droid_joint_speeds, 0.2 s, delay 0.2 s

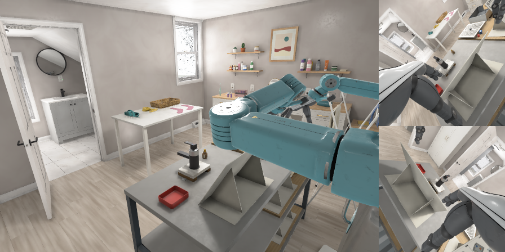R joints 81 63 -69 99 86 -64 0, 511 -288 343, 0 0 -100, 82 57 0, 96, tips 15 -12 123, 21 106 124, 4 106 125. L joints 92 14 -79 102 55 -97 83, 472 0 365, 0 0 -100, -100 0 0, 96, tips 15 12 123, 21 -106 124, 4 -106 125. Torso joints 465. Base. Camera -18 612 665, 81 -49 -32, -53 -85 -4

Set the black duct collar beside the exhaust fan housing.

[0.00, 0.00, 0.00, 0.00, 0.00, 0.00, -0.01, 0.00, 0.000, 0.000, 0.000, 0.000, 0.000, 0.000, 0.000, 0.000, 0.000, 0.00, -0.01, 0.00, -0.01, 0.00, 0.00, 0.00, 0.00, 0.000, 0.000, 0.000, 0.000, 0.000, 0.000, 0.000, 0.000, 0.000, 0.000, 0.037, -0.147, 0.05]
